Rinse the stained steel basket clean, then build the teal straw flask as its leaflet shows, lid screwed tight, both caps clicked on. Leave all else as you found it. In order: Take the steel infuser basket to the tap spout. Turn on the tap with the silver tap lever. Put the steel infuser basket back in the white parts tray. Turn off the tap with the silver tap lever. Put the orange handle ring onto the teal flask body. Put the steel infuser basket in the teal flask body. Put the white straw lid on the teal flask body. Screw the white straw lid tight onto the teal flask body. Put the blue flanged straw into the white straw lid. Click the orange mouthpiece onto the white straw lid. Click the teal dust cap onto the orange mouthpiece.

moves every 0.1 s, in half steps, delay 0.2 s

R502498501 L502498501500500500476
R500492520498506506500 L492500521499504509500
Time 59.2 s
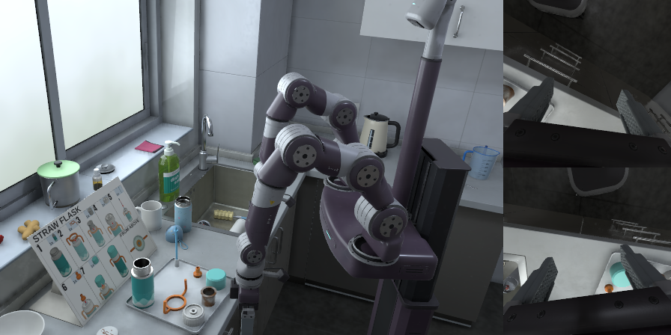C525 R519710570500600500503500400094e537586575 L509716476500600500502500400094e532593481

R498482553497518515500 L474504553497512525500
R497472582496526522500 L461506580496518536500
R496468596498530526500 L454506597496522542500
R497466602500534527500 L450504605501522546500
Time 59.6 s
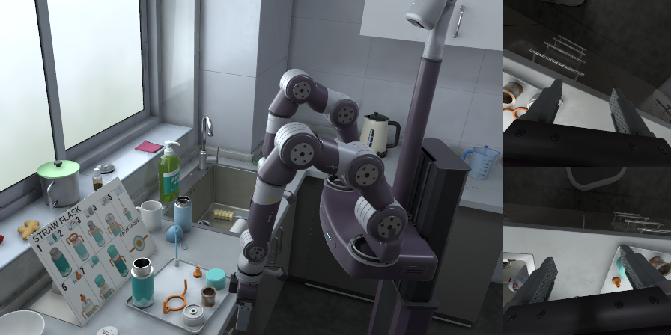C525 R518706582487599499489497401094e540583582 L503718488481598498492497400070e531594489

R496466606503536527500 L451504608507520548500
R496466604506534526500 L453504605511520545500
R494466602510534527500 L453504602515518543500
R498464605514532525500 L459502589514516538500
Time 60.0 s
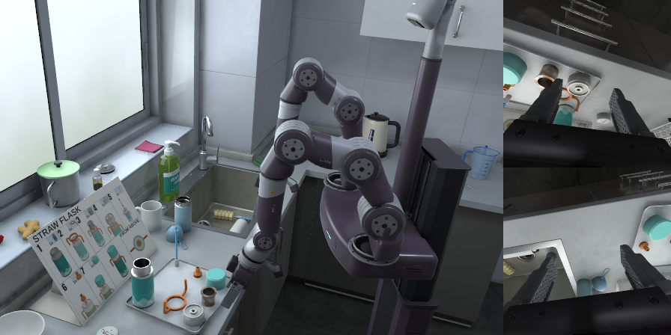C525 R517700601470595504468494405094e549577596 L493719509454588506480496402070e530600503

R499464606517532525500 L470500572512512531500
R498462608517530525500 L483500547510508520500
R500462609518530523500 L493498520507504510500
R501462607521528523500
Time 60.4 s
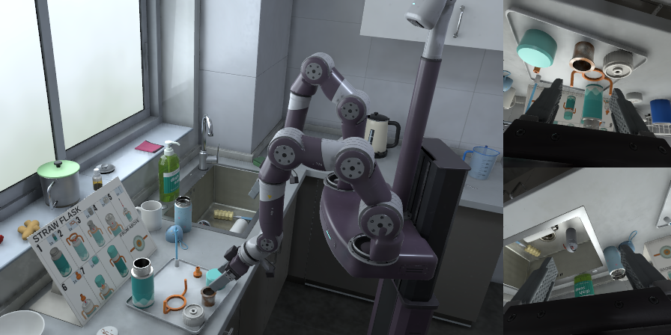C525 R517692624456587520448494415094e557575604 L486720524437576517473499404070e529608512

R501462607522526521500 L501498498
R501460607523522519500
R502460606524520518500
R503466594524518515500
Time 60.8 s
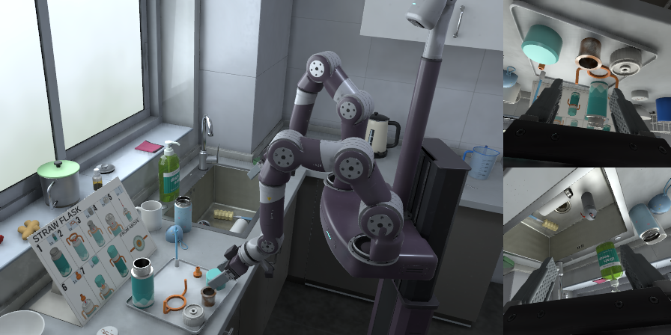C525 R516683650448574543433497426094e562575610 L486720525436574519472500404070e529608512

R504472572519514511500
R504480545512510507500
R501490518
hold
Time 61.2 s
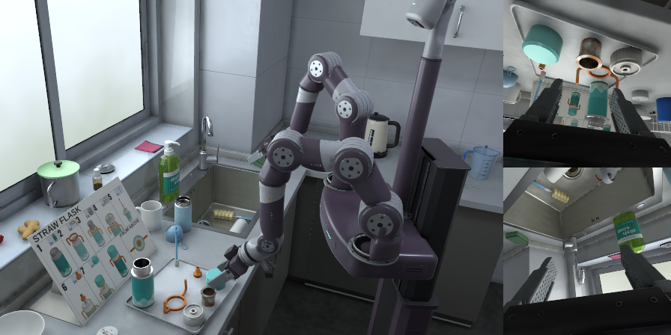C525 R517679663448565555427499431094e563577614 L486720525436574519472500404070e529608512

hold
hold
hold
R504498498
R505496496 L502498497
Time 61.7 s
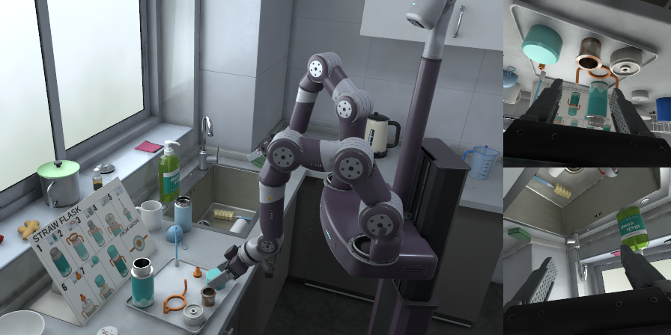C525 R516679664448564556427500432094e563577614 L486720525436574519472500404070e529608512

hold
hold
hold
L517516497500500500494
L528534496
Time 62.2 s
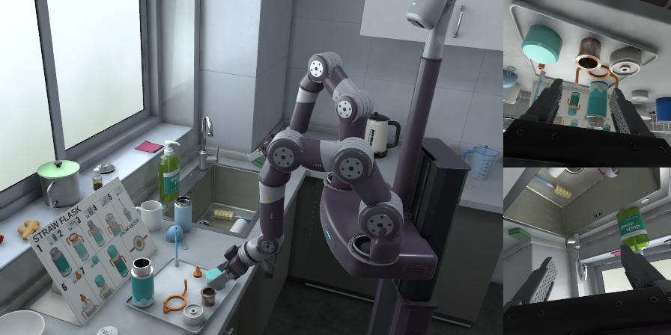C525 R517678664448564556427500432094e563577614 L486720525436574519472500404070e529608512

L513538499
L493534502
L482530504
L478526506
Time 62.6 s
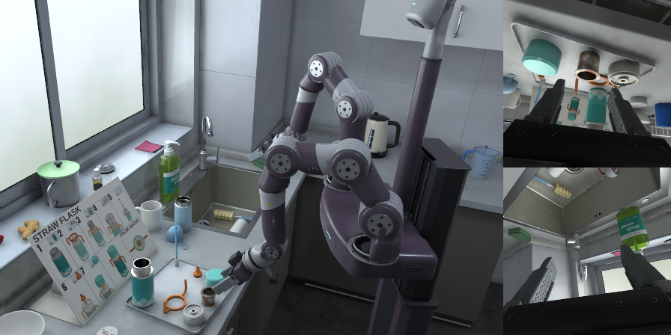C525 R517678664448564556427500432094e563577614 L488727525436574519472500404064e526616513

L478526506
L479526505
L480524503
L482520504
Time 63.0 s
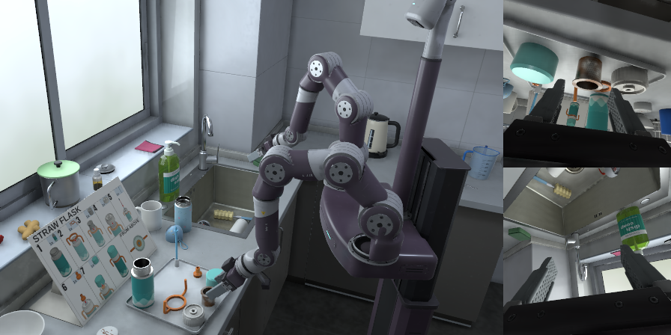C525 R517678664448564556427500432094e563577614 L483733527436574519472500404064e524622514

L490512503
hold
hold
hold
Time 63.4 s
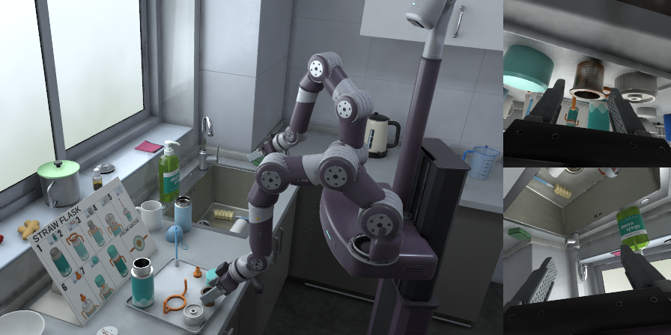C525 R517678664448564556427500432094e563577614 L479737528436574519472500404064e523626514

hold
L501498498500500500460
L501498498500500500460
L501498498499500502460
L502498497499502502490
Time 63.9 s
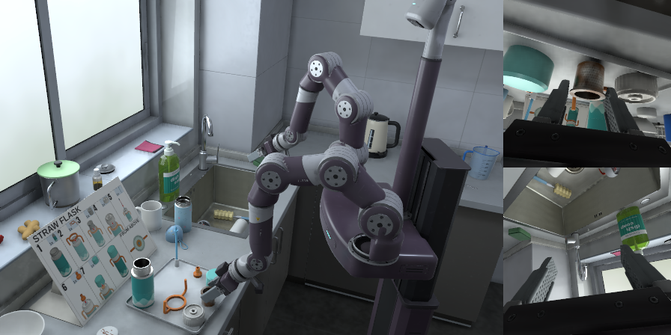C525 R517678664448564556427500432094e563577614 L479737527436574519472500404048e523625514

R494500481500494500500 L504482495500500500490
R481504451498486499500 L503456492500498500490
R468508425497478498500 L504434481502496501500
R463512408497472498500 L507422463502492501500
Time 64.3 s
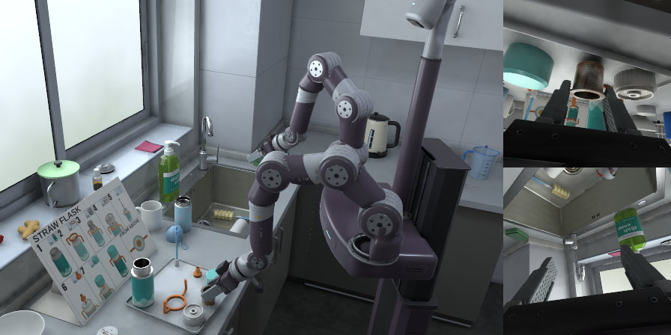C525 R514679657445565552432500427094e562576613 L480731526435574518473499404048e524621514

R459514400498468496500 L510418453502488501500
R457514399498466496500 L511418448500488503500
R457514399495466496500 L511418448500488503500
R459514400495466496500 L511418448499488502500
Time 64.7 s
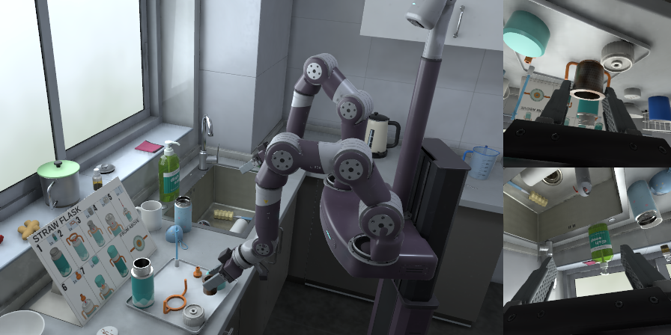C525 R505682639437567539447501415094e557577606 L482715518434573514479500402048e529605507

R460514399496466495500 L509420450499486502500
R460514399496466495500 L509420450499486502500
R459514400498466496500 L509430457500488503500
R460514402498466496500 L508446466500490503500
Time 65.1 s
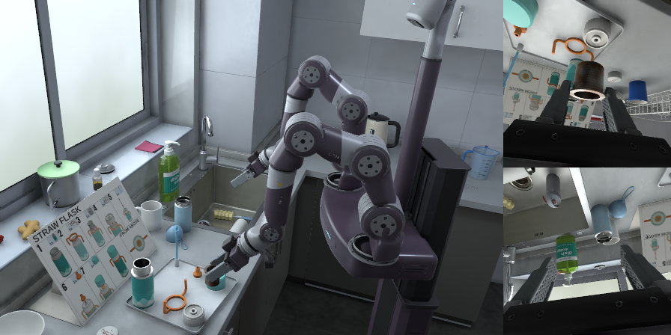C525 R495686615432571520472501404094e552578599 L484696506431572507489500401048e539589500

R462514400498468496500 L504466478
R462514400496468495500 L503484490
R465512412498472496500
R474508434498480499500
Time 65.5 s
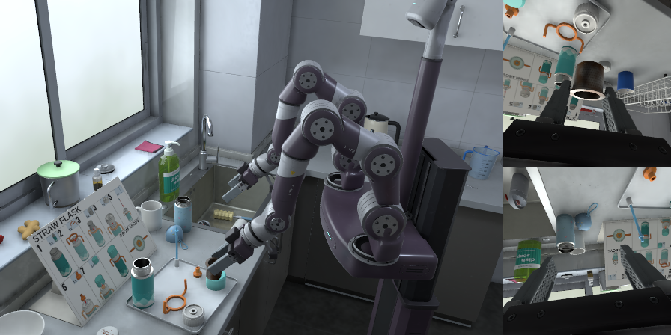C525 R487689596432573506492501400094e546581592 L485691502431572505493500400048e545583498

R486506458498486499500
R496502482
R501498496
hold
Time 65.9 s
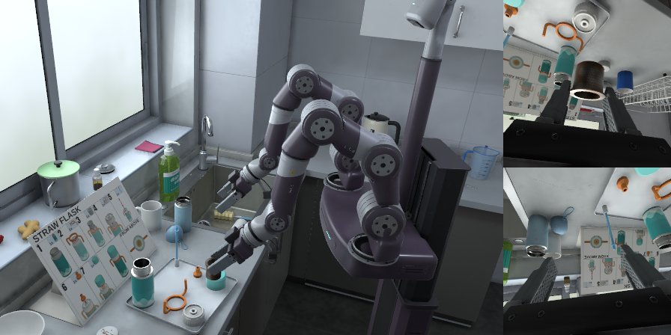C525 R483691587433574499502500400094e543583588 L485691502431572505493500400048e545583498

hold
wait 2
R502498501
R500498503
hold
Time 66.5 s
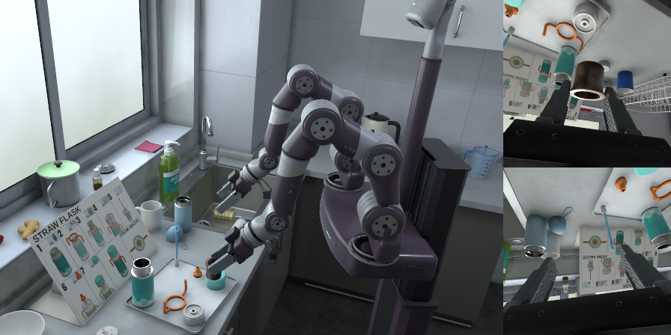C525 R483691587433574498503500400094e543583588 L485691502430572505493500400048e545583498

hold
hold
B500498499
B500493497
B500485495
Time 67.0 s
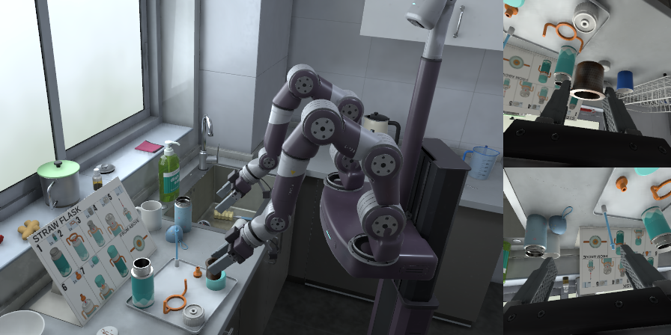C525 R482691587433574498503500400094e543583589 L485691502430572505493500400048e545583498

R502500504 B500477492
B500469489
B500462487
B500455485
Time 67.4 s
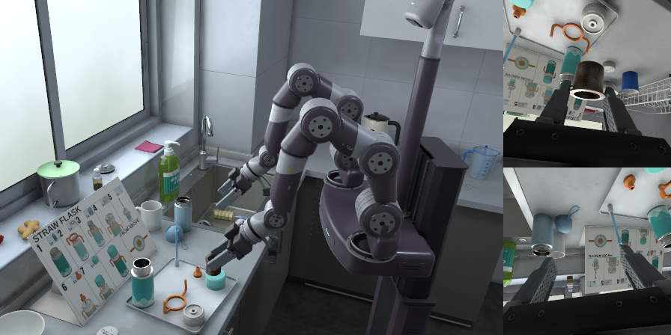C525 R483691599433574500500500400094e544583599 L484691514431572507490500400048e544583509

B500449482
B500444480
B500439479
B500435477
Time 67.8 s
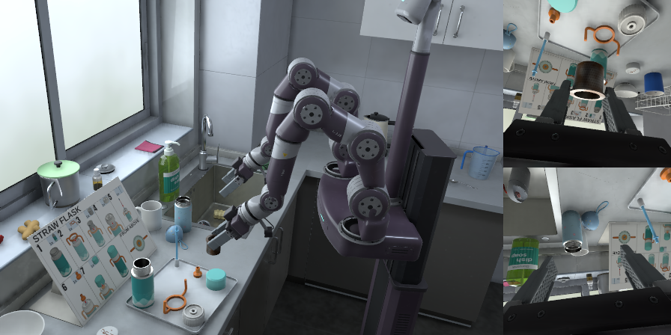C525 R486691627433574504495500400094e547583624 L482691542431572510485500401048e542583533

B500433476
B500431475
B500429475
B499429475
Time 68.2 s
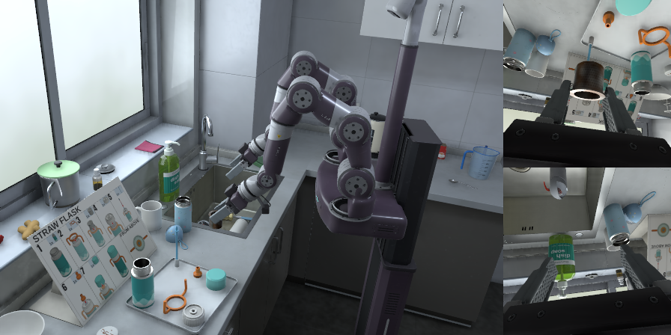C525 R491691659433574508489500401094e552583657 L481691575432572515479500402048e541583567

B499430476
B500431476
B500434477
B500437478
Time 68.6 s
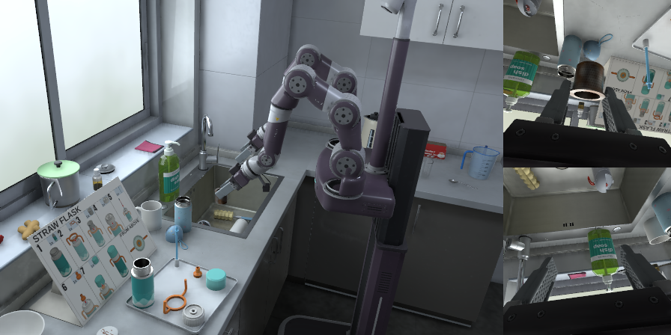C525 R501691703434574513481500402094e561583691 L485690620433572520471500404048e543583602

B500442479
B500447481
B500453483
B500459486
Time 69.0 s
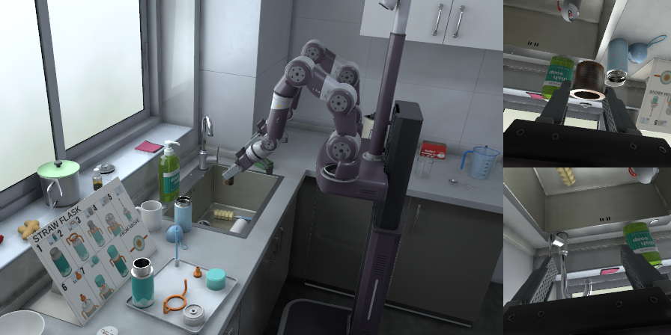C525 R510691732435574517475500403094e570583719 L489690650435572524466500406048e546583632

B500466488
B500473491
B500481493
B500490496
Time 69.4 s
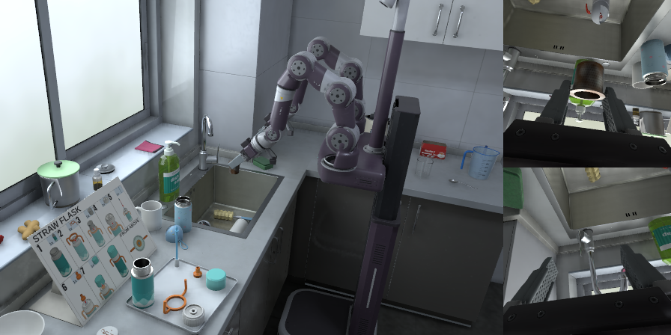C525 R518691753436574519471500404094e576583735 L493690671436572526462500408048e549583649

hold
hold
hold
hold
